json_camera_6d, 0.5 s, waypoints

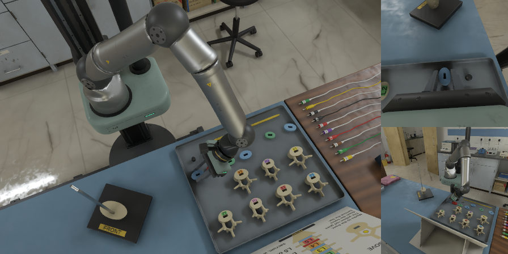R 25 157 921, -55 60 58, -38 -80 47, 30. Base. Camera 904, -7 -48 -87
{"arm": {"position": [0.025, 0.157, 0.921], "rotation": [-0.745, -0.041, -0.666, -0.376, -0.798, 0.470], "gripper": 0.030}, "base": [0.000, 0.000, 0.000]}

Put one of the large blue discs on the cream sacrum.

{"arm": {"position": [0.021, 0.142, 0.894], "rotation": [-0.745, -0.040, -0.666, -0.377, -0.798, 0.470], "gripper": 0.000}, "base": [0.000, 0.000, 0.000]}
